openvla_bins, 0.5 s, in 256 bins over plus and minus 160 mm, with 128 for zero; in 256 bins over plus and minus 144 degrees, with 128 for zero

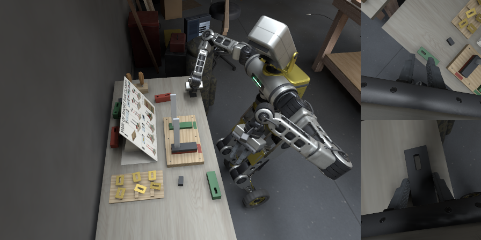R 82 -211 1668, -6 13 99, 99 -9 7, 45. L 212 143 916, -34 80 50, -59 -60 55, 24. Base. Camera 1102, -1 -68 -74

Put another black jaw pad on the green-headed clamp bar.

105 110 92 128 125 124 81 128 128 128 128 128 128 55 128 128 128
